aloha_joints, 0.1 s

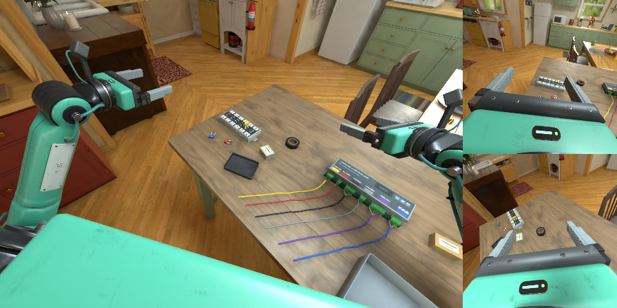R joints 26 44 -10 132 -128 67 17, 578 -225 268, 78 48 -39, 51 -86 -4, 110. L joints 7 48 21 137 -122 61 6, 533 355 334, 92 -33 -20, -35 -93 -9, 110. Torso joints 651. Camera 128 20 588, 62 17 -76, 26 -97 0
[0.130, 0.836, 0.363, 2.395, -2.135, 1.067, 0.111, 1.00, 0.455, 0.765, -0.180, 2.303, -2.241, 1.172, 0.288, 1.00, 0.651]

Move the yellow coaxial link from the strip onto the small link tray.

[0.132, 0.837, 0.361, 2.394, -2.135, 1.067, 0.112, 0.96, 0.457, 0.765, -0.181, 2.302, -2.240, 1.174, 0.289, 1.00, 0.651]
